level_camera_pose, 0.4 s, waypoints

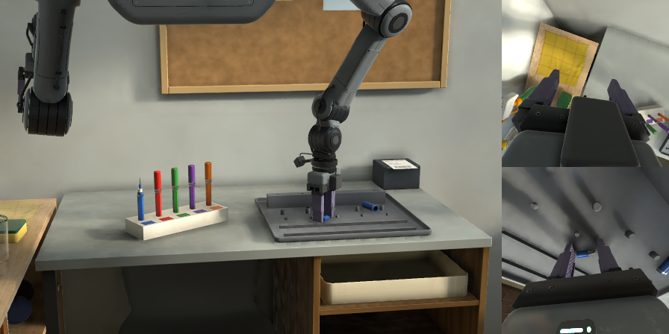R 190 562 1834, 0 100 0, 59 0 81, 42. L -547 253 1868, -24 90 37, 94 12 30, 94. Base. Camera 579, 0 23 97, 100 0 0
R547640708500600500559500581042 L363563717476590537594512530094 B500500500

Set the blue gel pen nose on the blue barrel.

R547639708500600500559500581049 L363563717476590537594513530094
